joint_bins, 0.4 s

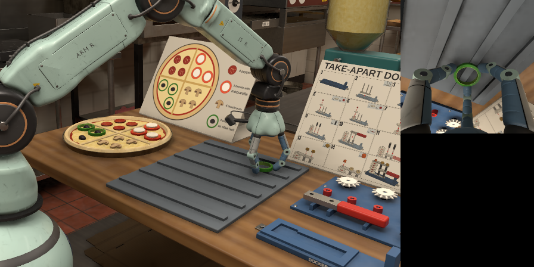R joints 18 43 75 3 55 -24, 567 -187 28, 1 0 -100, 100 8 1, 48, tips 0 -31 146, 27 16 146, -28 17 146. Torso joints 289. Base. Camera -391 -812 500, 71 62 -33, 67 -74 3

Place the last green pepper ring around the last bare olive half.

119 108 147 127 128 130 58 128 128 128 128 128 128 128 128 128 128 128 128 128
